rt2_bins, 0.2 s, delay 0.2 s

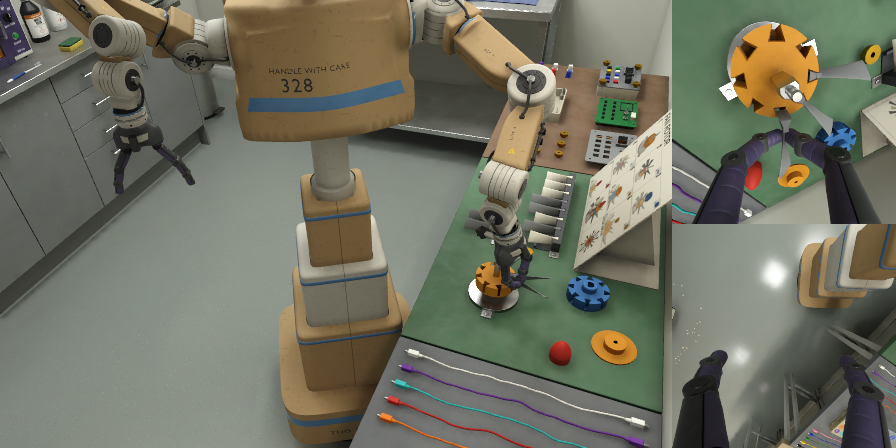R 272 -386 1167, 0 0 -100, 0 100 0, 126, tips 0 -74 146, 0 74 147. L 407 382 872, 1 29 -96, -59 77 23, 0, tips 0 7 145, 0 -7 146. Base. Camera 1265 -62 1809, -77 4 -63, 11 99 -8

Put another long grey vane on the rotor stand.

0 128 128 128 128 128 128 0 128 128 128 128 128 128 127 128 124 128 128 128 255 128 128 128 128 128 128 128 128 128
